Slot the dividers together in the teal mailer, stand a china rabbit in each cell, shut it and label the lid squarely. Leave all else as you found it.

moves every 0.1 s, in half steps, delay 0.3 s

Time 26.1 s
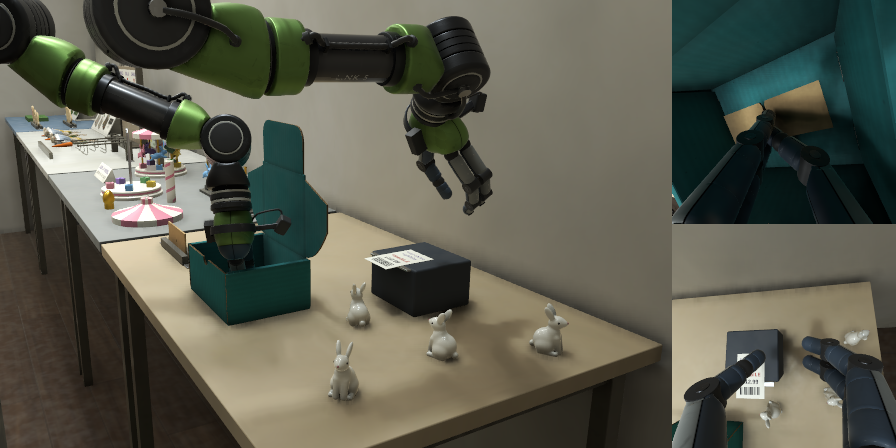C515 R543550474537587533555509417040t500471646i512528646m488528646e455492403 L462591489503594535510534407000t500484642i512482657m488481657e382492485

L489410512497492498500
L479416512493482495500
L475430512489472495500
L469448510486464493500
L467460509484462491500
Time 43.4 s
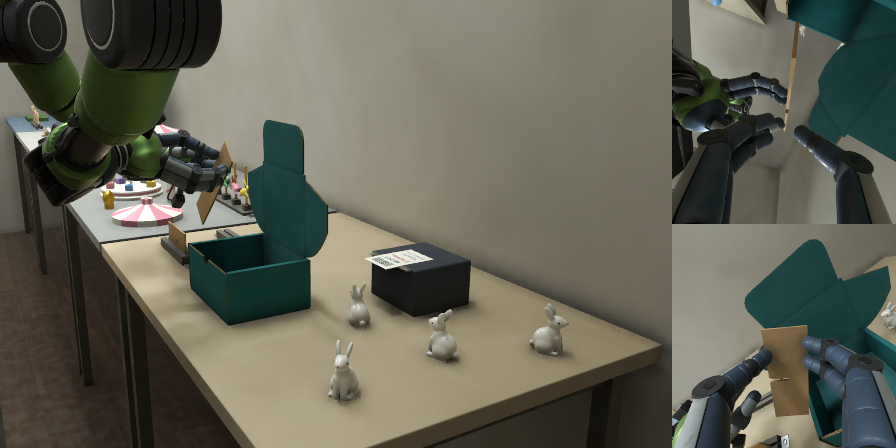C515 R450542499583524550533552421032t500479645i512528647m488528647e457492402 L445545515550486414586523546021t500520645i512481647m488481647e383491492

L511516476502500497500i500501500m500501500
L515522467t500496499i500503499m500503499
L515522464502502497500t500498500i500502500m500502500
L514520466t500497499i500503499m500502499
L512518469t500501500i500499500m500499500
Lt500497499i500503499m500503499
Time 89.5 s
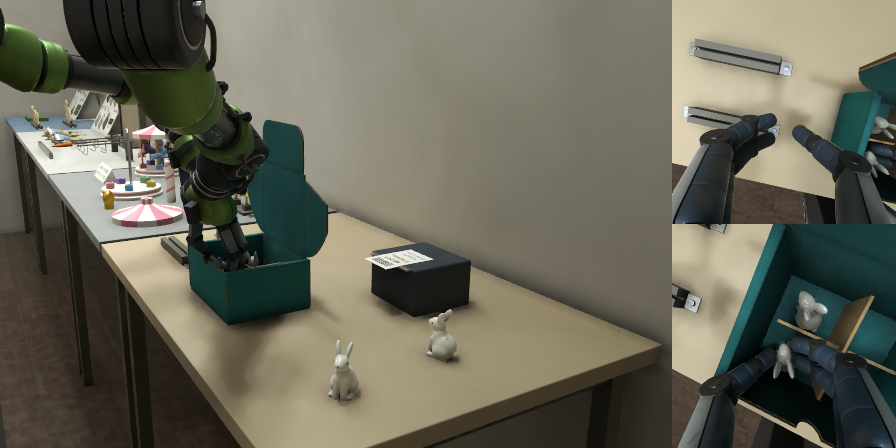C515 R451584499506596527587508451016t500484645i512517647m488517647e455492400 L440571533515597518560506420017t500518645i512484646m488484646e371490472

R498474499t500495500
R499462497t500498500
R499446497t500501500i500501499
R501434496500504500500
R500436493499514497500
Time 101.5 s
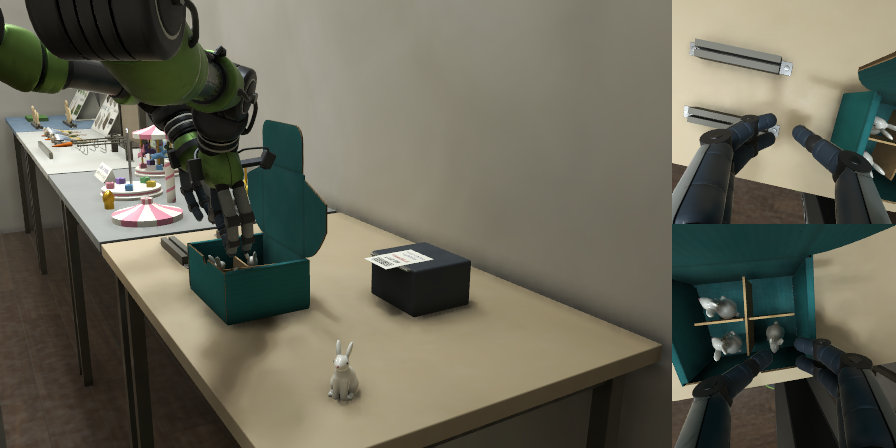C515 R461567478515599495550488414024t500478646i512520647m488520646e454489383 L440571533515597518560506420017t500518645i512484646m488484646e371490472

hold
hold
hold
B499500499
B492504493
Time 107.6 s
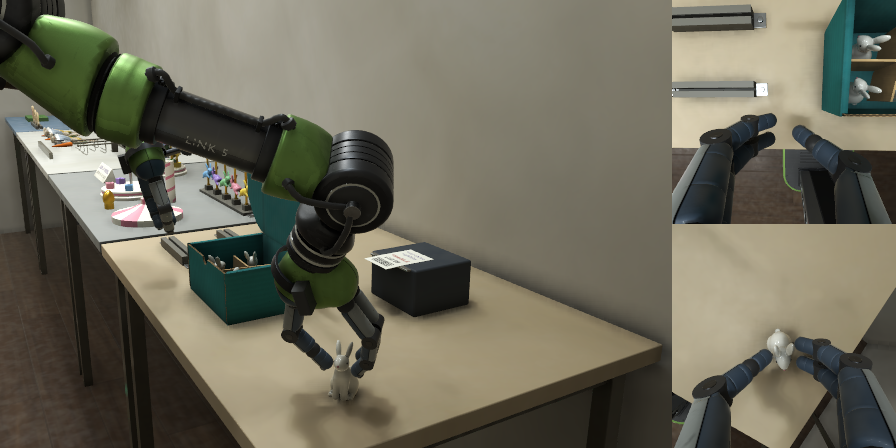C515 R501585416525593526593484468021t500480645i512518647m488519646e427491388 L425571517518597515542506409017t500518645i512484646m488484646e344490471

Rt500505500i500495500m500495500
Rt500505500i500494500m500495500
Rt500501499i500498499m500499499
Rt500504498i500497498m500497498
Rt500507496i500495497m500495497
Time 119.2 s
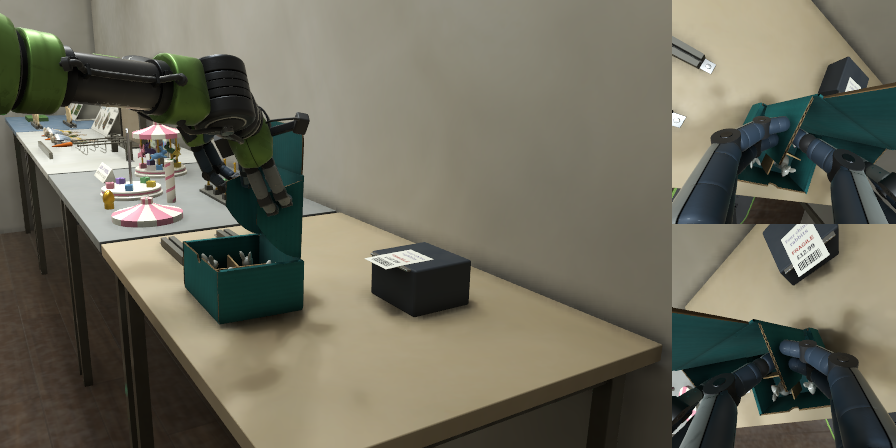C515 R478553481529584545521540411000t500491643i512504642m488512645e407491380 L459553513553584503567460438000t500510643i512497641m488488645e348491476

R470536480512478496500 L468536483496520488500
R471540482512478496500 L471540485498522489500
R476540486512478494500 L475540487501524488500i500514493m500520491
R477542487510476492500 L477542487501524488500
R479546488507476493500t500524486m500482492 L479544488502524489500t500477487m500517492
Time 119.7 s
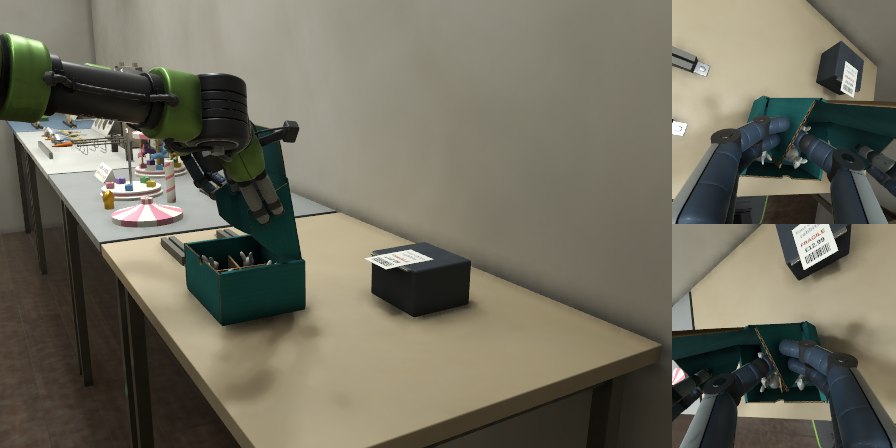C515 R473557477526581553535544417000t500490643i512504642m488510645e404491379 L453557511559580497555456429000t500510643i512497641m488490645e348491474

R484544489506476492500 L482544490504524491500
R487540491505480493500t500525485i500485493m500485493 L487540491506520492500t500478488i500514492m500513493
R490534493503482492500 L490532493505518493500t500479489m500512494
R492522497 L495522494t500480489i500514493m500511495
hold
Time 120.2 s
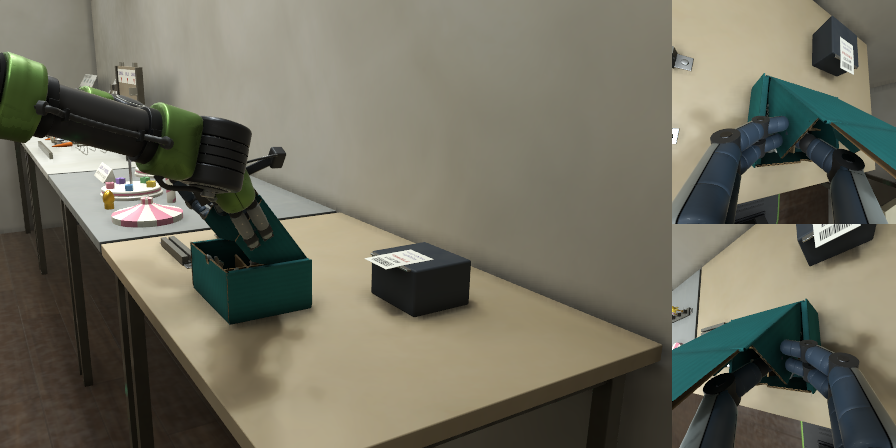C515 R469565475522576561550545426000t500490643i512505642m488508644e405491381 L449565508564576489540455420000t500510644i512496642m488492645e351491476

Rm500488494 Lt500478488i500515492m500509496
hold
hold
Rt500513494i500492497m500494498
Rt500499500i500499500m500499500
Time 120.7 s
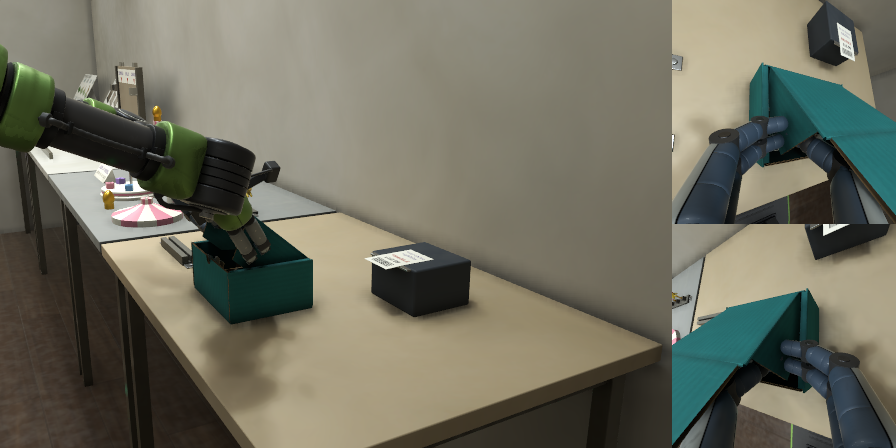C515 R468568474521575563556544430000t500490644i512505642m488507644e406491382 L448569507565575486534456417000t500511644i512495641m488494644e353492478

Rt500499500i500501500m500502500
R502502501t500497500i500503500m500503500
Rt500497500i500505501m500504500
Rt500494500i500508502m500508501 Li500516492m500508497
Rt500492501i500511503m500511502 L500500500
Rt500492501i500509503m500511502
Rt500493502m500510502
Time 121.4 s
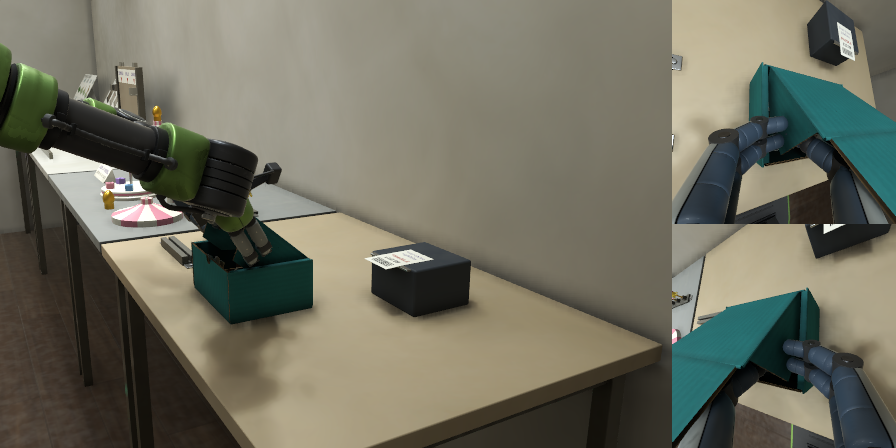C515 R468569474520575563556544430008t500485644i512510643m488511645e407491382 L448569507565575486534455417000t500511644i512495641m488494644e353492478

Rt500495501i500503502m500503501
R492492494i500502501m500499500
R482482488 Li500517491m500507497
R470470480
R464462475t500501500
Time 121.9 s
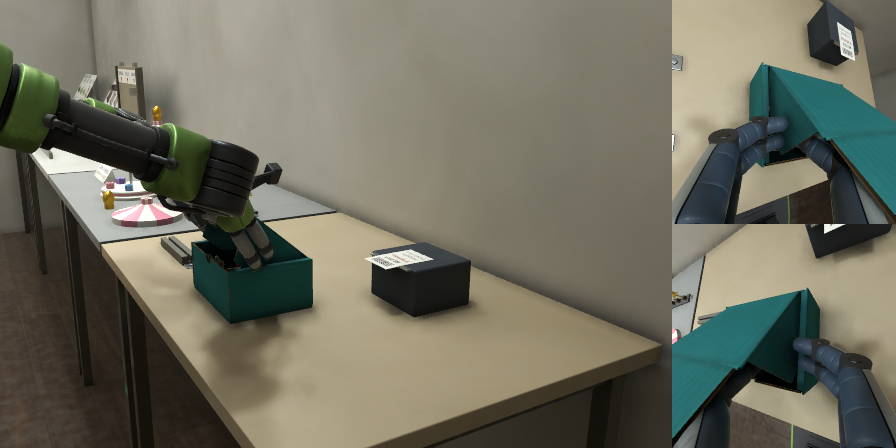C515 R468569474520575563556544430028t500476646i512519646m488522647e407491382 L448569508565575486534455417000t500511644i512495641m488494644e353492478

R467458467
R477454460t500503500 Lm500506498
R490456459498496496500t500503500
R498464464492490487500
R501474474486484478500
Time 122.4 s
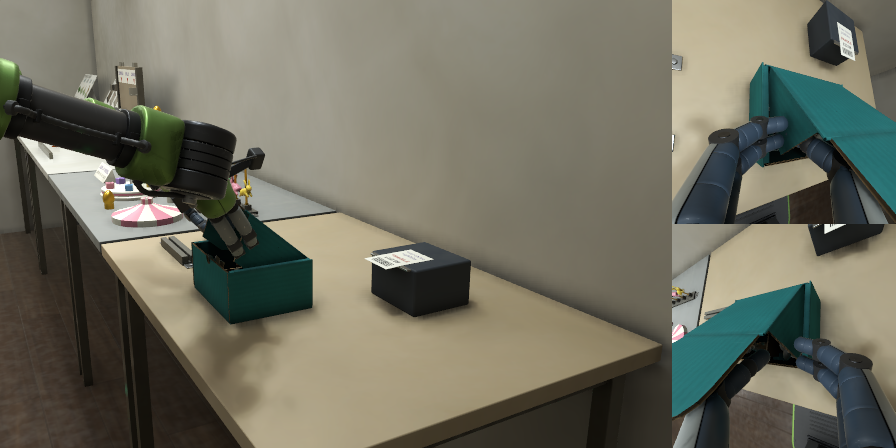C515 R462561468520575563556544430026t500476646i512520646m488520646e398490376 L448569508565575486534455417000t500511644i512495641m488494644e353492478

R498482482482478470500
R496484485481476468500
R494484488481474465500
R492482487481474465500
R489478488482474463500 Lt500479488i500517490m500505498
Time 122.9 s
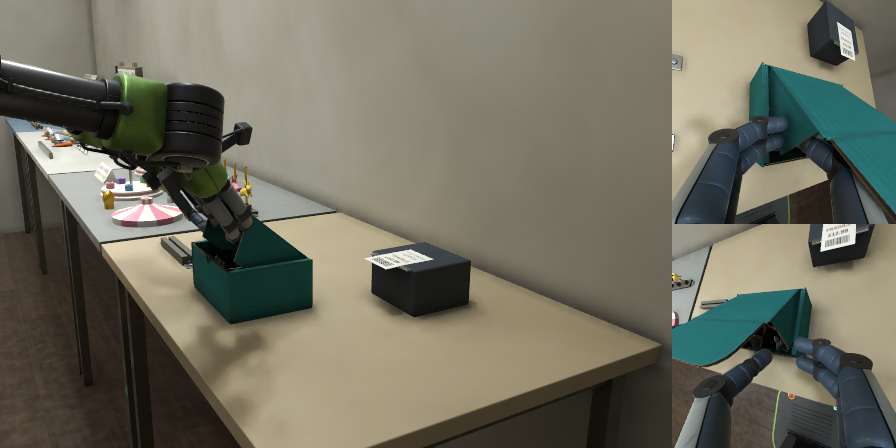C515 R461556463524577559569529434024t500479646i512520646m488520646e393488373 L448569508565575486534455417000t500510644i512495641m488493644e353492478

R487476484483474464500
R486474485483472464500
R484472484483472464500
R482470488483472464500
R481470489486472464500 Lt500478488i500518490
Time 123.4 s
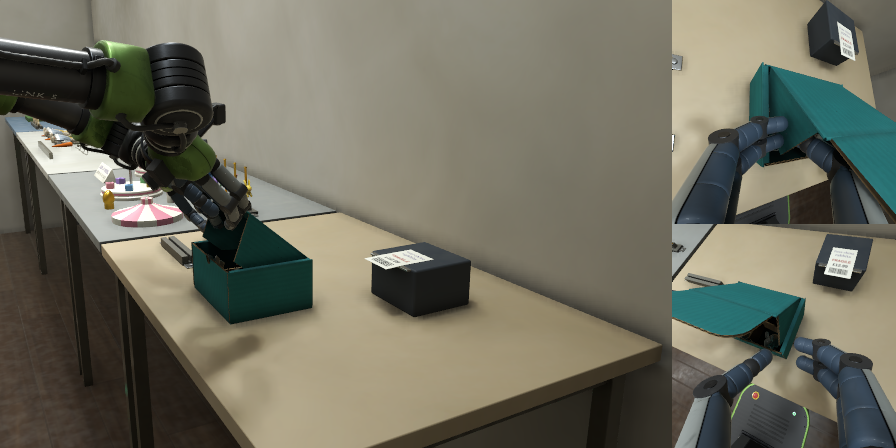C515 R460551460534577554584500446024t500479646i512520646m488520646e390487369 L448569508565575486534455417000t500510644i512495641m488493644e353492478

R480468491486472464500
R478468492486472464500
R476468496486474464500
R476468500487474462500
R475468505487472462500
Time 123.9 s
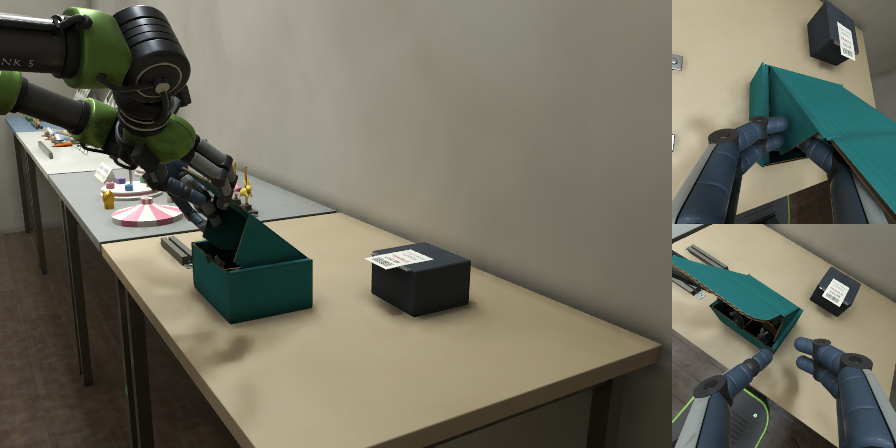C515 R456545458543573554590472466024t500479646i512520646m488520646e388485362 L448569508565575486534455417000t500510644i512495641m488493644e353492478

R476470510490472462500
R474474516490472462500 Li500519489m500504499
R472478522490472462500
R472480530490474462500
R472484537492474463500
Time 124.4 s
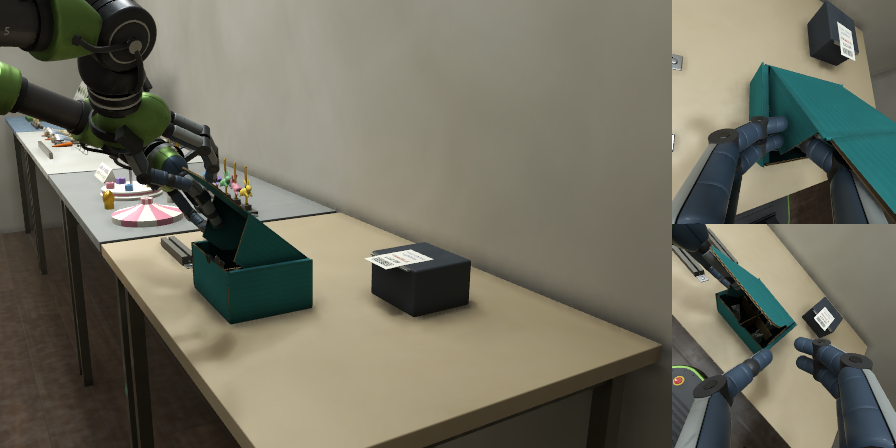C515 R451539459551565557583446487024t500479646i512520646m488520646e391483353 L448569508565575486534455417000t500510644i512495641m488493644e353492478

R472490544493474461500 Lt500480489m500506498
R472496551494474459500
R475502558494474459500 Lt500481490i500518489m500505499
R476508563496474461500 L500500500500500500500
R479516566496474461500
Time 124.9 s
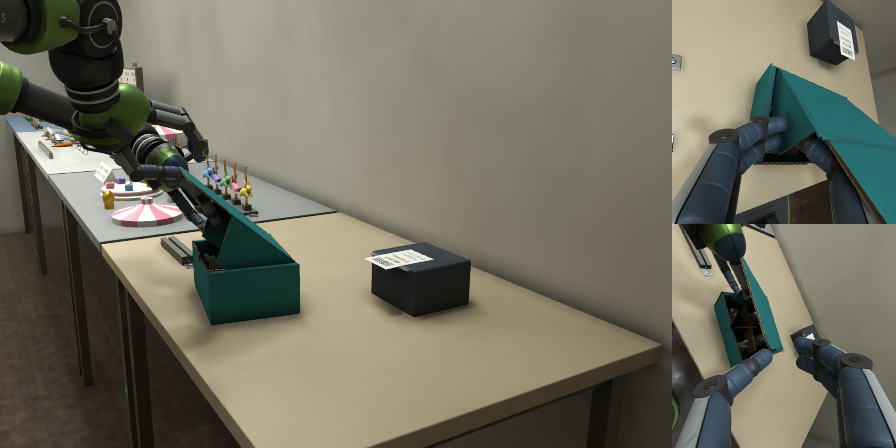C515 R446536467556553563566425505024t500479646i512520646m488520646e403484350 L448569507565575486534455417000t500510644i512496641m488492645e353492478

R482520561497476462500i500501500 Lt500482490
R489520548499478466500
R494516530499482473500
R497508515
hold
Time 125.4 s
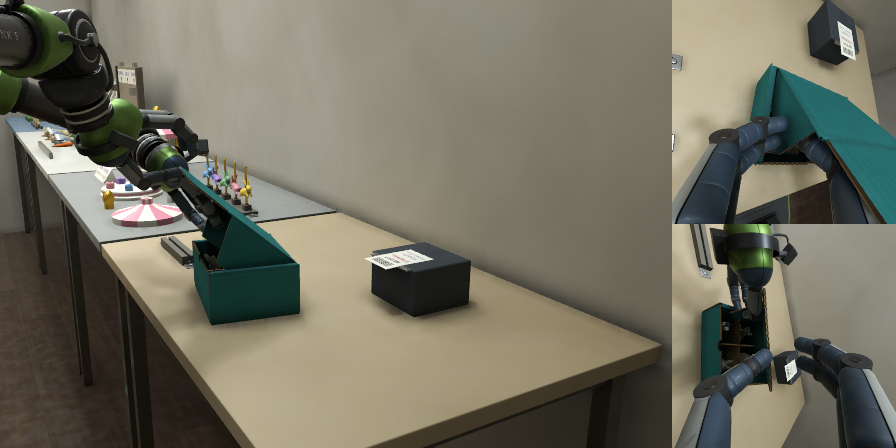C515 R442538480557539572540410517024t500479646i512520646m488520646e411487358 L448569507565575486534456417000t500510644i512496641m488492645e353492478

hold
hold
R495506507499512502500 Lm500504499
R491510513499522502500i500499500
R490518518501528503500 Lt500484492i500515491m500502500
R496522519501526503500t500505500i500496500m500496500 Lt500488494i500512494m500500501
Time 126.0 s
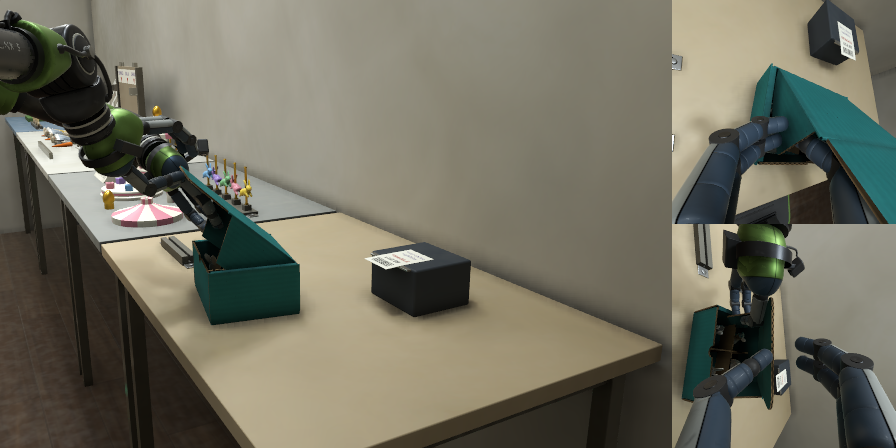C515 R442539482556535575533407519024t500479646i512520646m488520646e412488359 L448569507565575486534456417000t500510644i512496641m488492645e353492478

R506524516499518502500i500496500m500495500 Lt500485493i500513493m500502500
R512522511t500505500i500496500 Lt500483492i500515492m500505499
R511516505t500506500i500495500m500495500 Lt500482491i500516491m500507498
R507508500t500505500m500495500 Lm500508498
Rt500506500i500495500m500495500 Lm500507498
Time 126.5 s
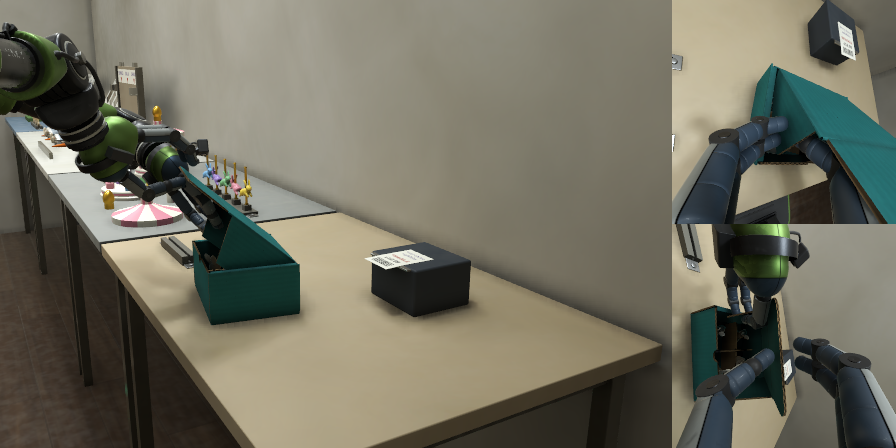C515 R442543485567536565537408514017t500483646i512517646m488517647e414490368 L448569508565575486534456417000t500510644i512496641m488490646e353492478

Rt500506500i500495500m500495500 Lt500483492m500506498
Rt500506500i500495500m500495500 Lt500484493i500515492m500505499
Rt500500499i500495500m500495500 Lt500488495i500511494m500503499
Rt500499499i500500499m500495500 Lt500496498i500504498m500501499
Rt500508497i500495498m500497498 Lt500501500i500499500m500499500
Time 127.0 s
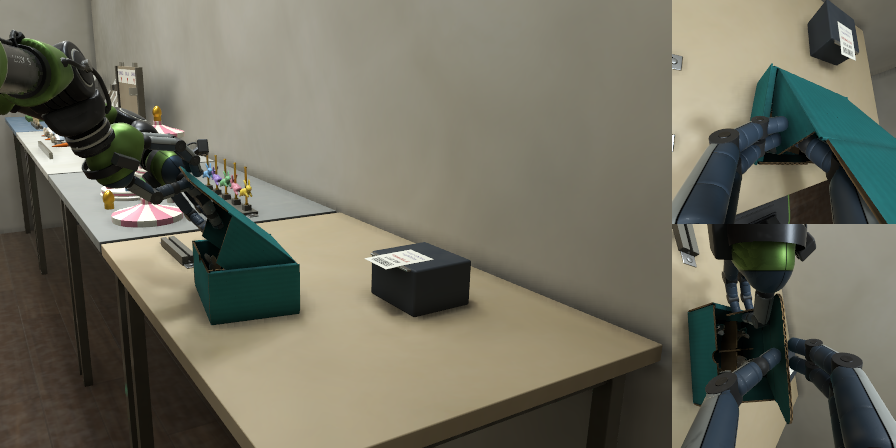C515 R443545486567537564537408514004t500490646i512511647m488510647e414490368 L448569507565575486534456417000t500509644i512496641m488491646e353492478

Rt500520490i500488494m500489494 Lt500502500i500498500m500498500
Rt500529483i500480490m500482489 Lt500503499i500496500m500497500
Rt500530481i500476488m500478488 Lt500504499i500495500m500496500
Rt500528483m500478488 Lt500508500i500490503m500491500
Lt500507501i500490504m500490500
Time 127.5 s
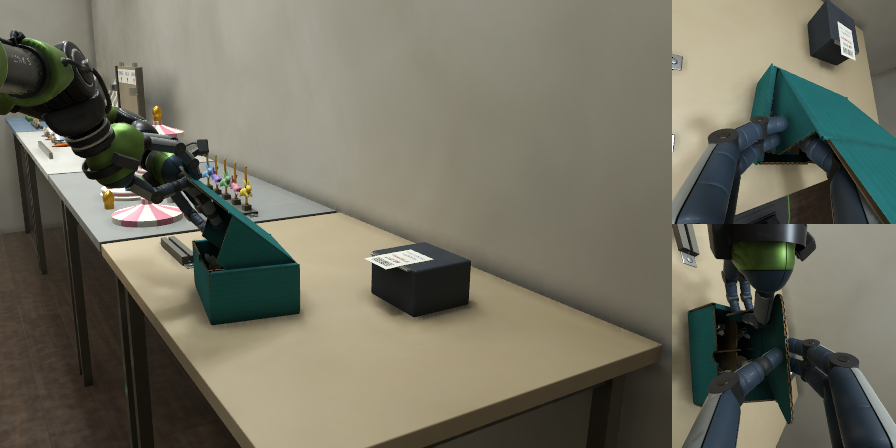C515 R443545486567537564537408514000t500493645i512510646m488507646e414490368 L448569508565575486534455417003t500512644i512495641m488489646e353492478

Rt500527483i500476487 Lt500505502i500491504m500491500
Lt500503501m500494500
L497496498i500497502m500500501
L487488494i500498501m500503500
L475478487
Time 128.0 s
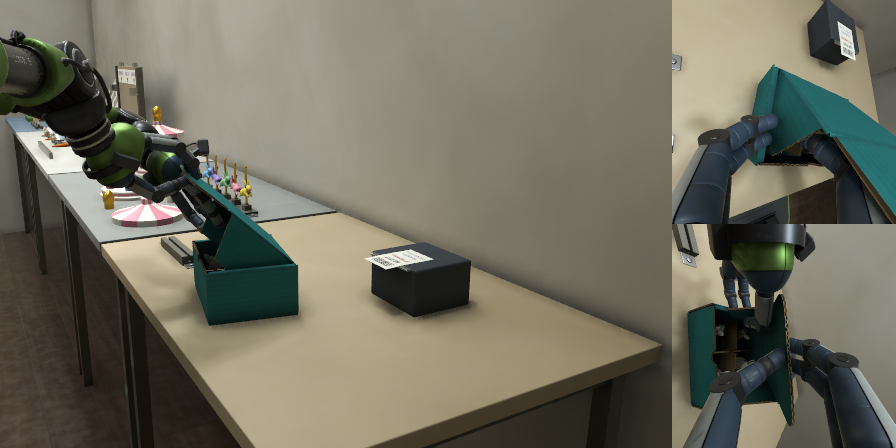C515 R443545486567537564537408514000t500494644i512509646m488506646e414490368 L448569508565575486534455417022t500520645i512483645m488478646e353492478

L465468483i500499500
L459464482
L459460489
L459460496
L464462509
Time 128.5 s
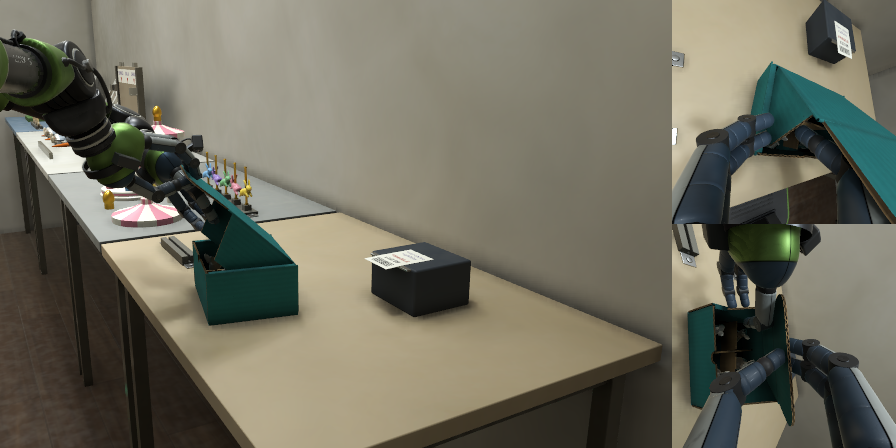C515 R443545486567537564537408514000t500494644i512509646m488506646e414490368 L445565506565575486534455417024t500521645i512480647m488479647e348491473

R497500498t500526484m500478487 L471466517
R488500496 L483478515
R477500491
R471500490 L496496502
R470500487
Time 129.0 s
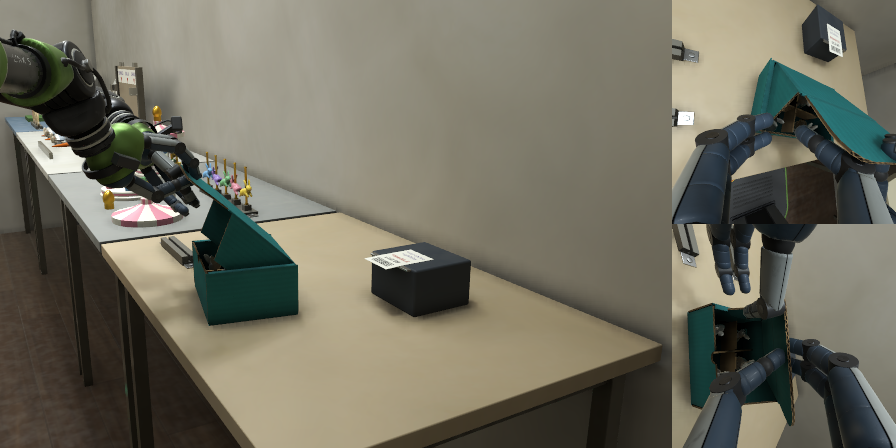C515 R443545486567537564537408514000t500494644i512509646m488506646e414490368 L437558507565575486534455417024t500521645i512480647m488480646e345490467

R478500490i500474486m500479489
R486500493
Ri500472484 Lt500500501
hold
hold
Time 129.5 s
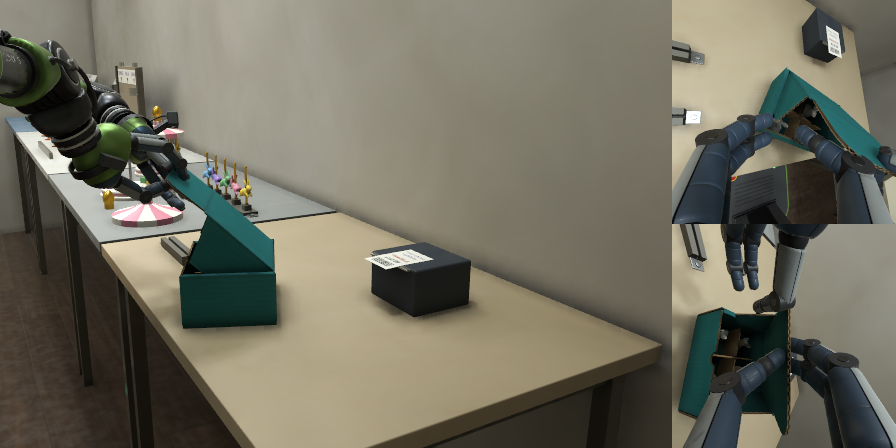C515 R439545484568537564537408513000t500494644i512511647m488505645e415490367 L436557507565575486533455417024t500521645i512480647m488480646e345490467

hold
L490480500
L479460502t500497499i500503500m500503500
L474444521499502504500t500494498i500504499m500504499
L483442539497506508500t500488495i500509497m500508497
L526452554496514517500t500480491i500515494m500515494
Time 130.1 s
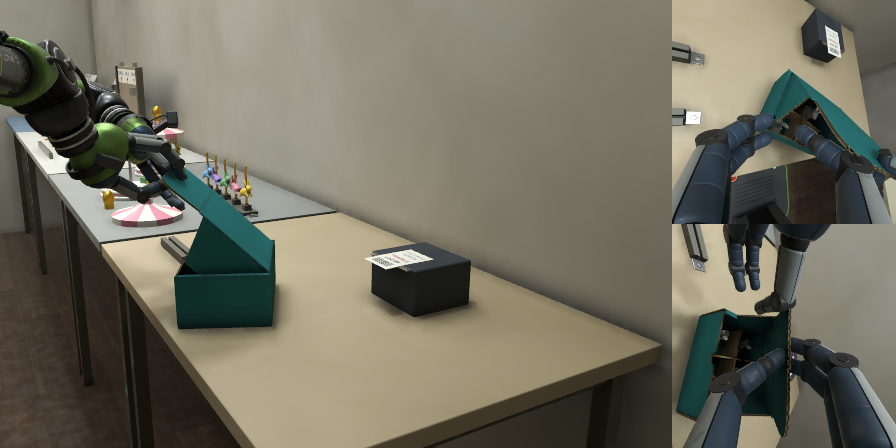C515 R438545484568537563537408513000t500494644i512511647m488505645e415490367 L435556507565575486533455417023t500520646i512480647m488480646e345489465

L573468553495522525500t500480490i500516494m500516494
Rt500525485 L613486527497526532500t500505504i500497503m500497503
L629504492498526535500t500510508i500496505m500496505
L632520457501524534500t500510505i500494503m500494503
L626530436502522536500t500494498i500506498m500506498
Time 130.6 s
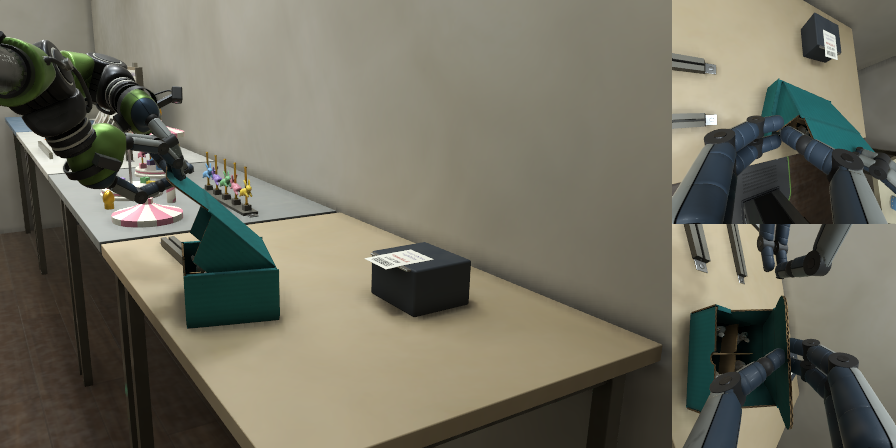C515 R438545484567537564537408514000t500494644i512510646m488506645e415490367 L439546515556580479530457415000t500501638i512494642m488494642e353492478

L617542422507520536500t500501500i500501500m500501500
L608550414509518536500t500502502i500500501m500500501
L600560408512516535500
L591566407513514533500
L575570409514510532500t500501500
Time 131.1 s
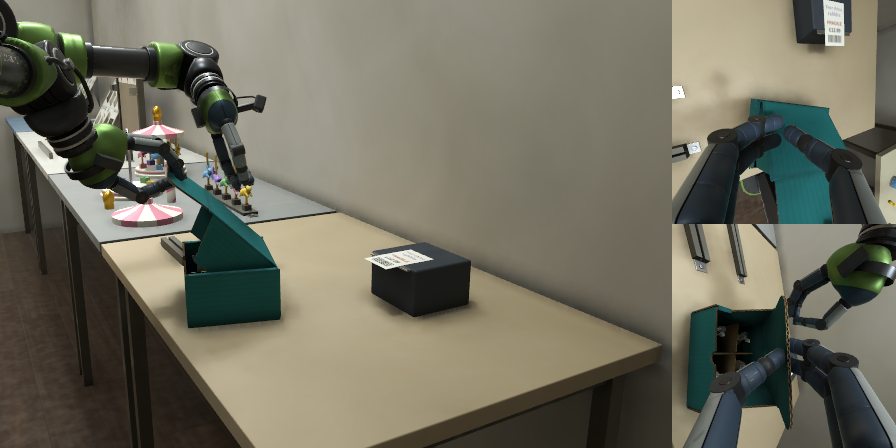C515 R438545484567537564537408514000t500494644i512510646m488506645e415490367 L465552506529592473526465410000t500508643i512491645m488491645e375489492

L560570417514508529500
L534568441511506520500
L513564467
Rt500524486i500473484 L495560487502502504500
L491550496
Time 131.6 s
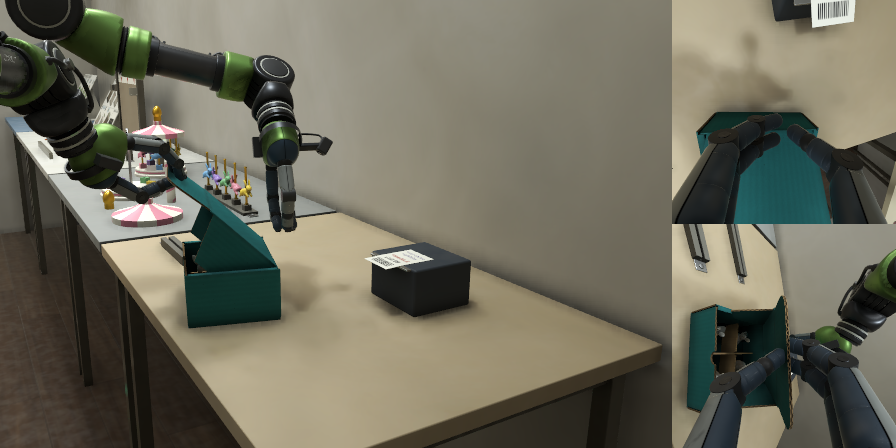C515 R438545484567537564537408514000t500494644i512510646m488506645e415490367 L481567488504598481524480405005t500512645i512490646m488489646e401480494

L491532499
hold
L497504501
hold
hold
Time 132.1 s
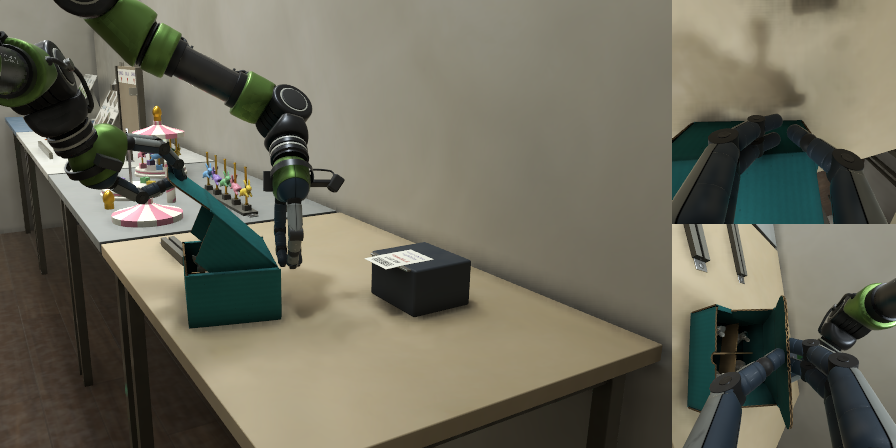C515 R438545484567537564537408514000t500494644i512509646m488506645e415489367 L481577485500598482523482404005t500512645i512490646m488489646e409475495

hold
R493504500504510488500 L488500528500478500500
R488508499508518474500 L479500551500460500500
R486514500512518462500 L476500552500462500500
R486516500512510457500
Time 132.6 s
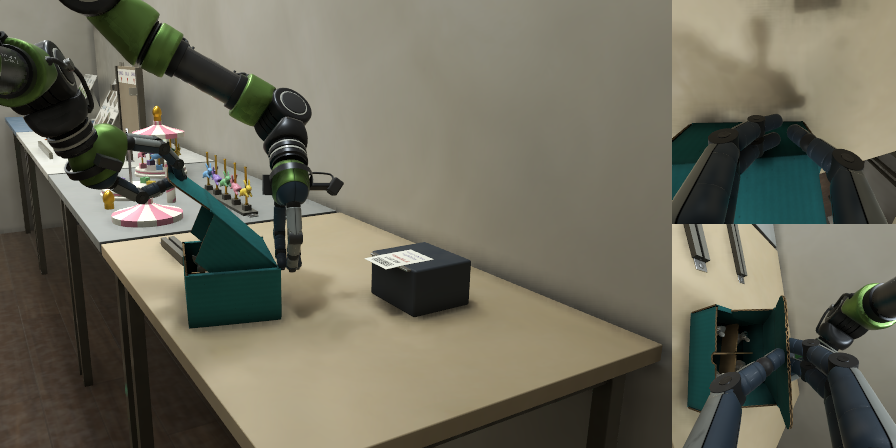C515 R438545484569536563536408513000t500494644i512509646m488506645e416490367 L481578486501598482526483405005t500512645i512490646m488489646e408476495

R487520498513504456500 L493498510501492498500
R489524498512500457500
R492530497512500457500
R497534498511500459500i500472483m500478487
R500540500508500464500 Lm500499501
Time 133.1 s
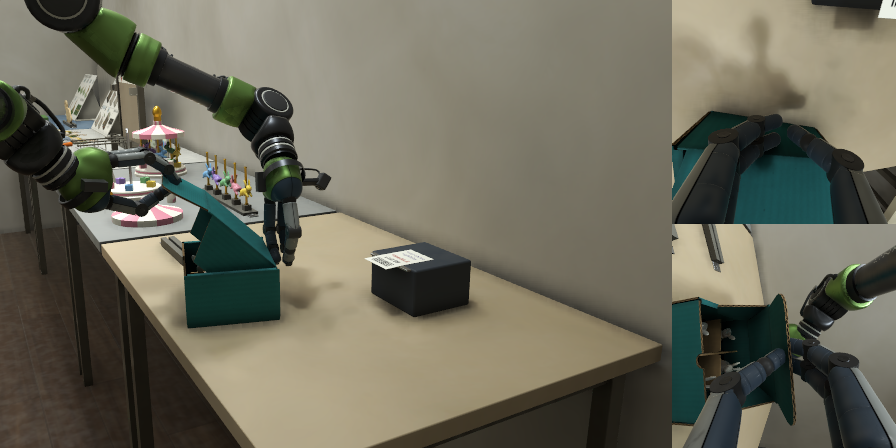C515 R436548483580509560509400502000t500494644i512510646m488506646e417491375 L479578493504598483541483411005t500512645i512490646m488490646e399481496

R504544501507500468500
R509546501505500475500
R515546503505500479500
R518540502503502485500t500524487i500474485m500477487
R517534504500502493500t500518491i500481490m500482491
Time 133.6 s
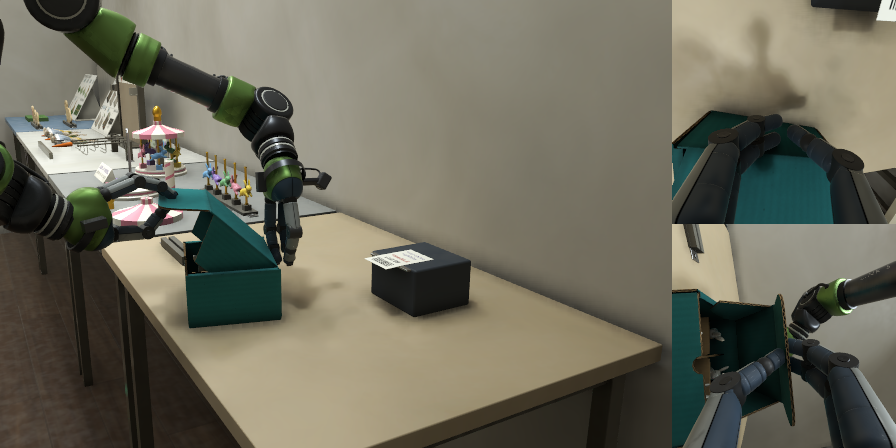C515 R435555483579484560484401495000t500494644i512508645m488507646e413492388 L479578493504598483541483410005t500512645i512490646m488490647e399481496

R513530506496502509500t500507497i500494498m500493498 Lm500498500
R509528508493500524500t500501499i500502501m500500501
R505524506488500538500t500500499i500504501m500501500
R503518502487500544500t500503498i500502500m500497499
R502510501486500549500t500502498i500502500m500496498
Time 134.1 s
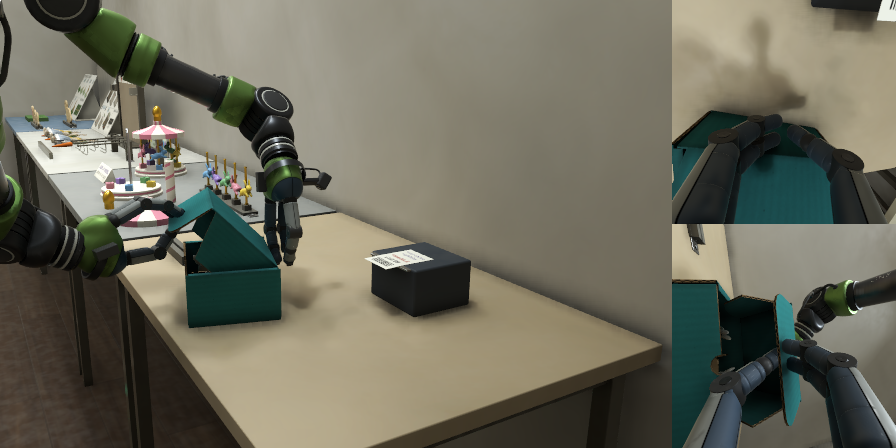C515 R438562485578482559482402495000t500491646i512506645m488510646e410491396 L479578493504598483541483410006t500512645i512490646m488489647e399481496

R502508501488500550500t500499498i500504500m500496498
R502506501488500550500t500492498i500510501m500499497
R502504501488500550500t500495498i500506501m500494497 Lm500501500
R501502503486498551500t500492499i500506501m500496497
R500500500488498550500t500496501i500503501m500496498 L495498497
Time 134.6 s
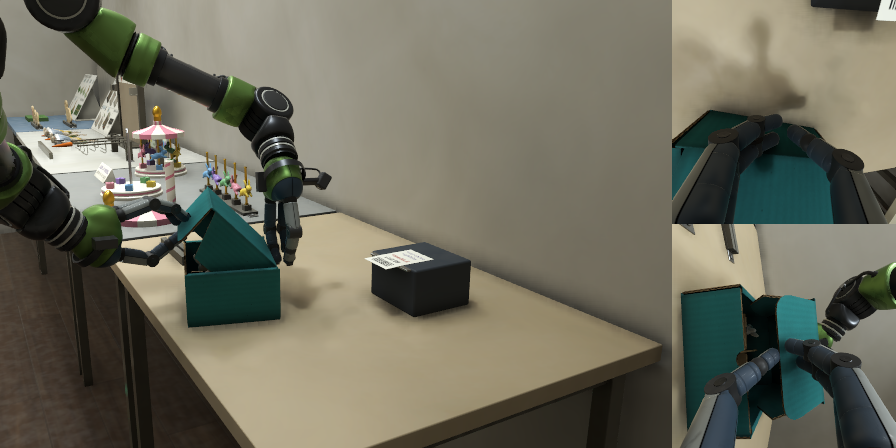C515 R438566485580512559513401504014t500485645i512512645m488521648e414492384 L479578493504598483541483410006t500512645i512490646m488488647e399481496

R500500500491498545500t500498501i500503501 L495492497
R500498500492500536500 L495484497
R500500500496500524500 L495478497
Rm500499501 L494476498
R499500502 L489474498
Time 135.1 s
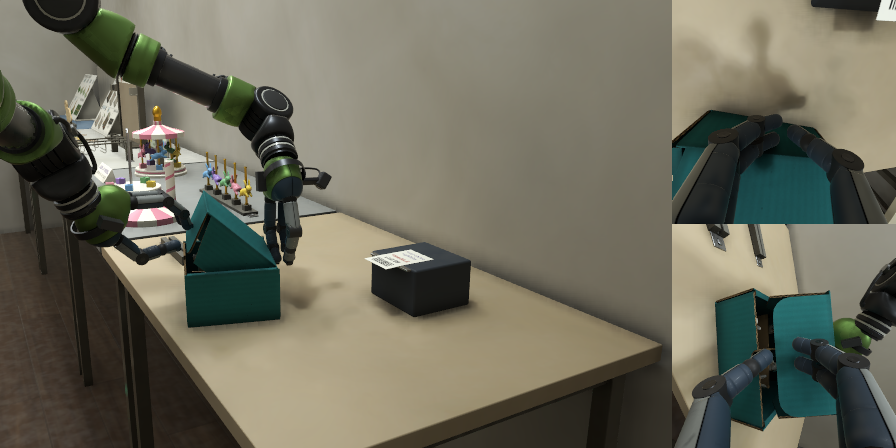C515 R438567485571541557543410512021t500479645i512518647m488518645e414491377 L479577493504598483541483411006t500512645i512490646m488489647e398481495

Rm500500501 L483474496
Rm500501501 L473472493
L467470492
Rm500502502 L461468490
L461468490
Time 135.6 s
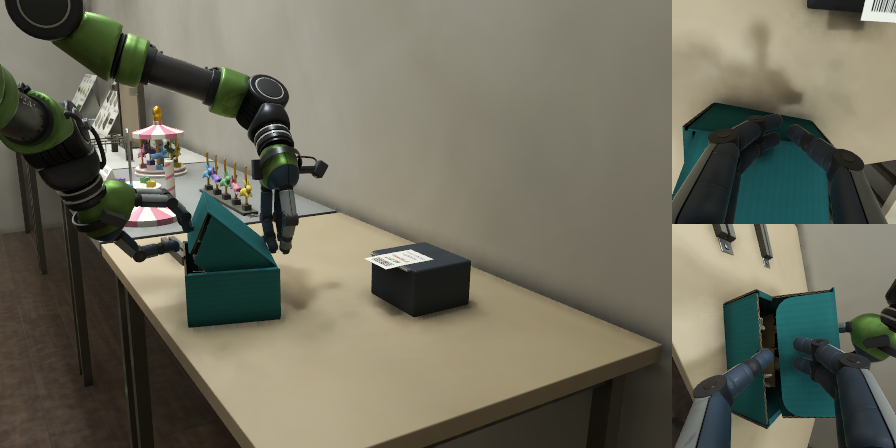C515 R438567485569546557548413512021t500480645i512518647m488517645e414491377 L477572492504598483541483411005t500512645i512490646m488490646e392484493

Rm500503502 L470476491
Lm500498500
Rm500504501 Lm500497501
hold
Rm500505501
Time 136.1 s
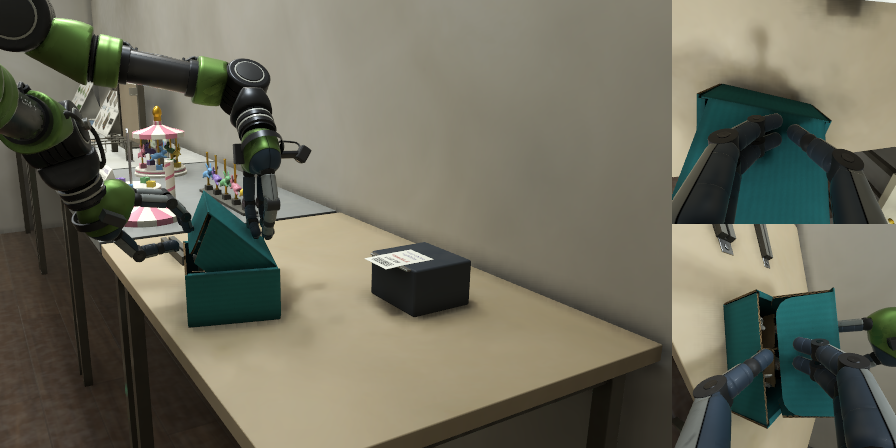C515 R438567485569546557548413512021t500480645i512518647m488517646e414491377 L470566491505598483541483411005t500512645i512490646m488491646e383488490

Lm500496502
R499500502499500504500 L497502498
R497502505496502512500m500505502 L497504498500502500500m500495502
R497506508495502521500m500505502 L494506498
R498510506492502529500 L494508498
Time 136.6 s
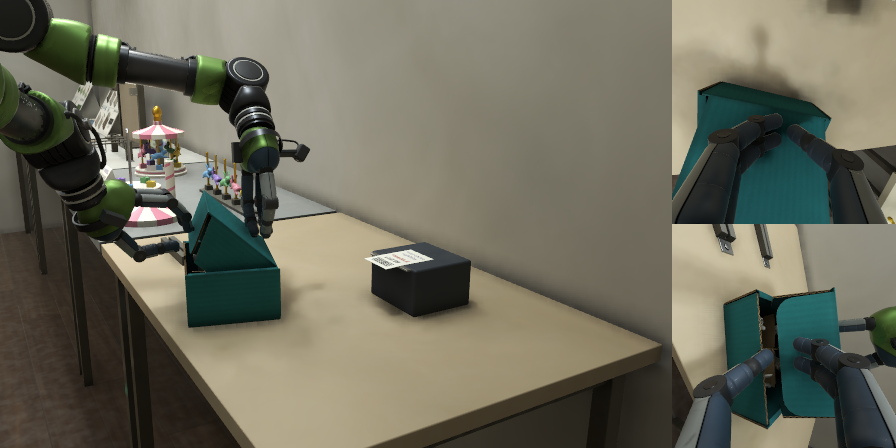C515 R438567485568546556548413513021t500480645i512518647m488518646e414491377 L470566491504598483541483411005t500512645i512490646m488491646e382488490

R498512503493500527500 L492510497m500494502
R494516501 L492510497
R493518500 L492510497m500493503
R491520499 L492512497
R492518497m500503500 L492512497
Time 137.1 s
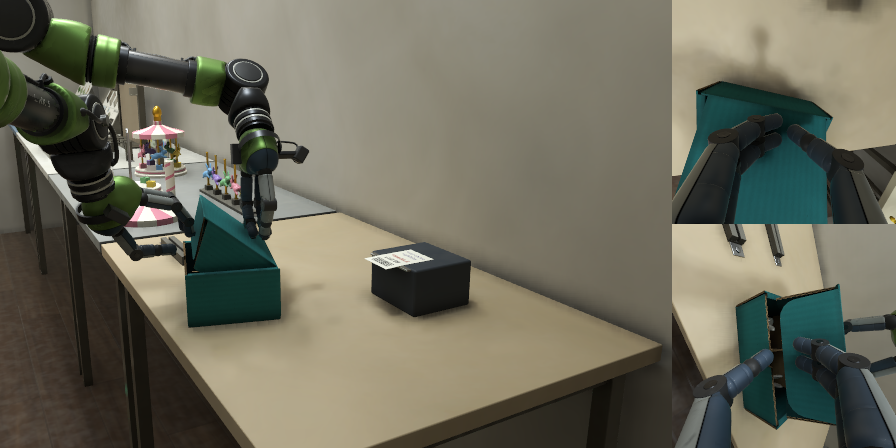C515 R437570486561559553561423515022t500480645i512518647m488519647e413491378 L470567490504598483540483410005t500512645i512490646m488491645e382488490

R494514498 L492512497m500492504
R489508498 L492512497
R482500495 L491516496m500491504
R474490489 L491520496
R469480481m500501501 L491526496m500490504
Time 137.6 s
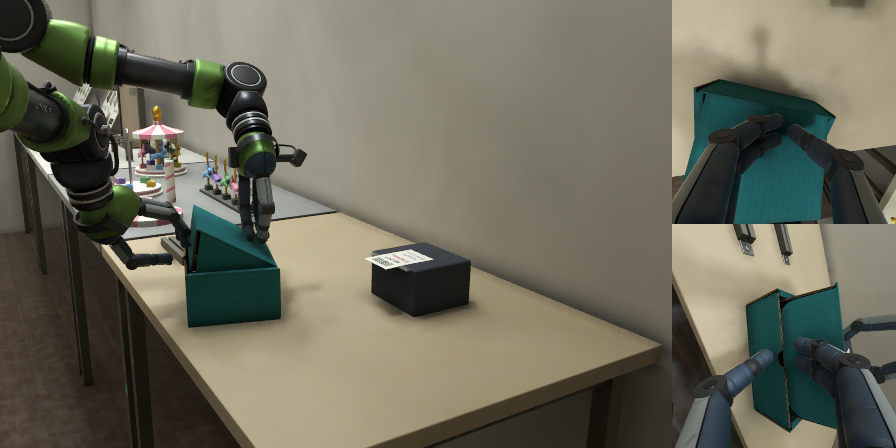C515 R436573485560559554562423516021t500480645i512518647m488518646e413491379 L469568490504598483541483410005t500512645i512490646m488491645e382488490

R469474474m500498500 L492524497m500490504
R473474472 L494524498m500490504
R480478476m500498499 L496518499
hold
Li500498501m500490503
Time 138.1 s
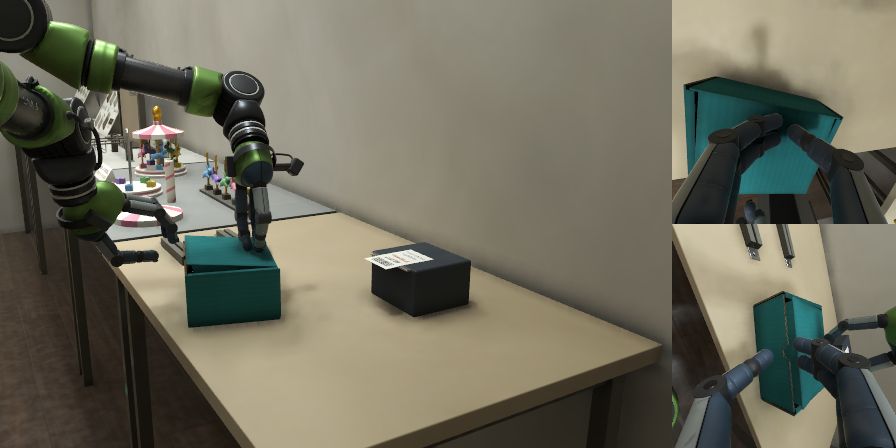C515 R430570482560559554562423516022t500480645i512518647m488520647e414491375 L468572490504598483541483410005t500512645i512490646m488490647e382488490

R498498499
hold
Li500497502
R503498499 L497506498
R519492496 L497490498i500496502m500489503
R545484492 L497474501
R577474487 L499458509502500497500i500496502
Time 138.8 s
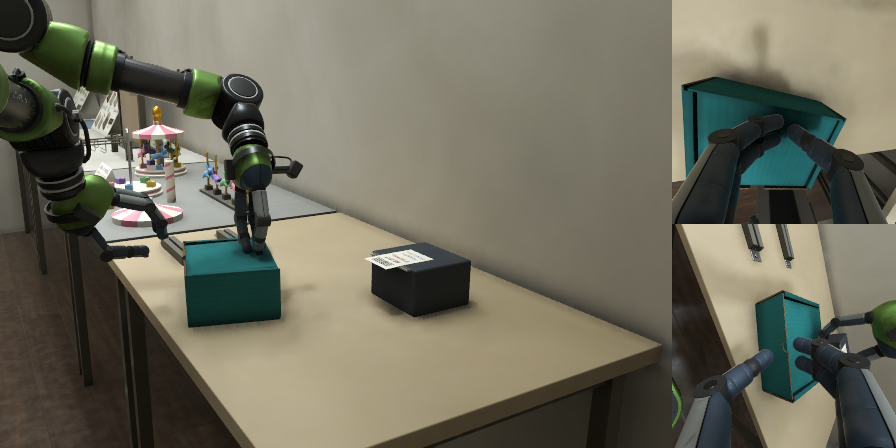C515 R429568480560559554562423516022t500480645i512518647m488519646e415491373 L467573490504598483541483410005t500512645i512491645m488490647e382488490

R602470483 L504446522504498491500i500500501m500501500
R618468480 L513450541509494484500i500501499m500507498
R625474477498498499500 L524458557512490479500i500502499m500508497
R630480478497498498500 L530472559512490482500m500506498
R631488479496498495500 L525484549510492485500
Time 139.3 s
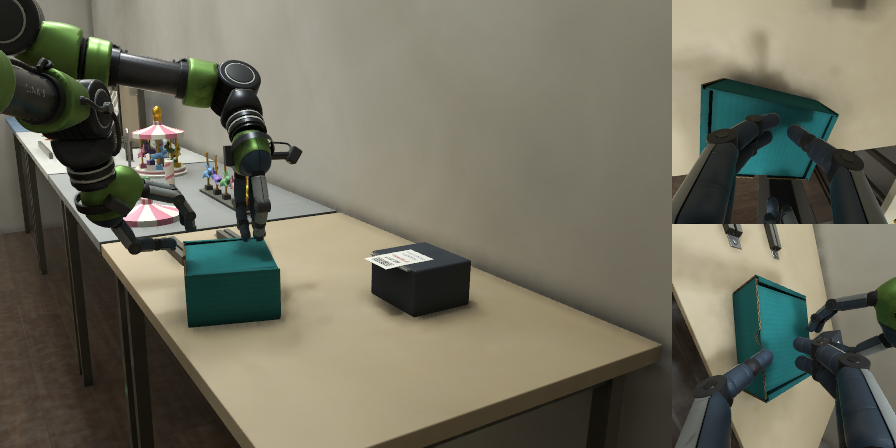C515 R445563478559560554563424516022t500480645i512518647m488519646e411490369 L468565493508599485541483410010t500512645i512488648m488483649e378489489

R635498481495498494500 L518492530507494493500
R633508483493496493500 Lm500501500
R633516490492496490500
R630524495493496485500 L498498499501500498500
R628534505494496481500
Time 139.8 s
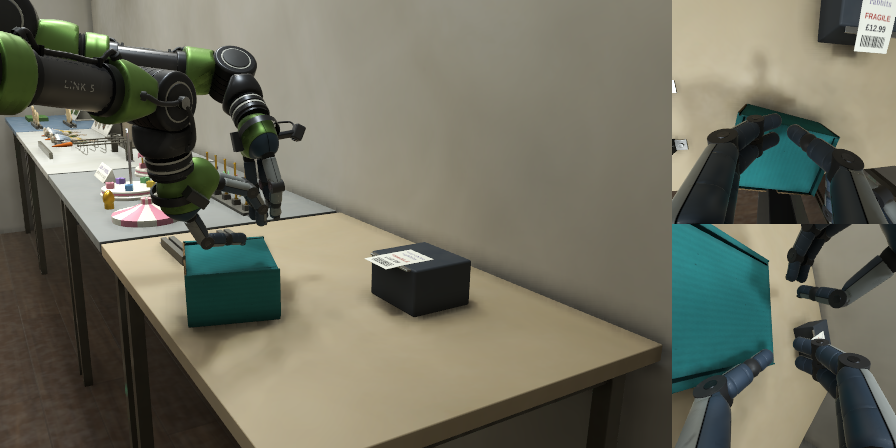C515 R472561474560560554560423520022t500480645i512518647m488519646e407491376 L473561502518598492544485412006t500512645i512489647m488488647e378489490

R623544515495498475500
R612554524499500470500
R598560531501504467500
R572554530503504471500
R548542526505504479500
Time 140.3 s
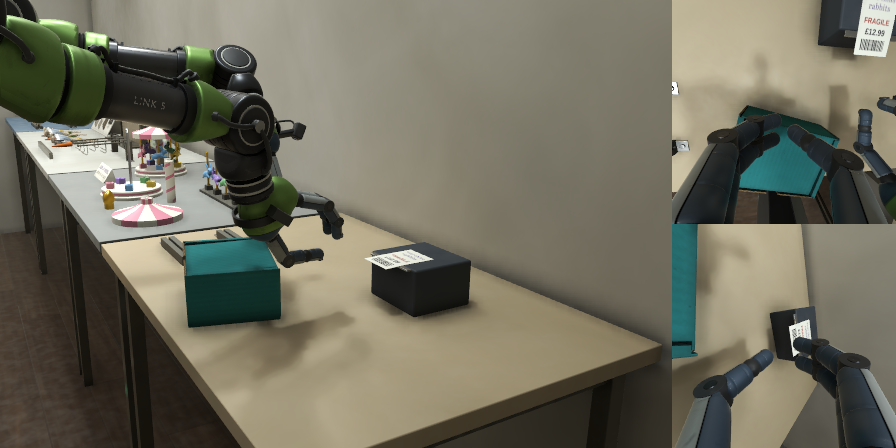C515 R499569475566553553549416524022t500480645i512518647m488519646e417492391 L473561502519598493544485412006t500512645i512489647m488489647e377489490

R523526516
hold
hold
hold
hold
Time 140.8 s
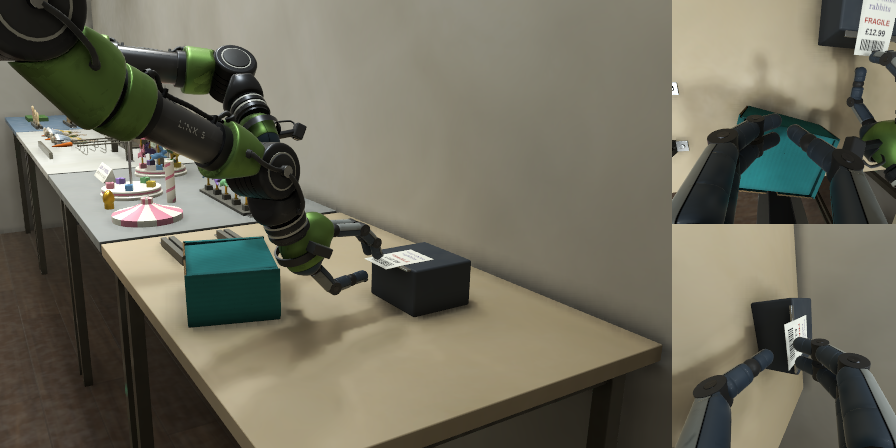C515 R510577480574542553537409521022t500480645i512518647m488519646e426490401 L473561502518598493544485412006t500512645i512489647m488489647e377489490

hold
R510498507498500499500
R520498514498498499500t500503500i500496500m500496500
R527498517t500504500i500495500
R526500515i500495500m500496500
R518498510t500504500i500495500m500495500
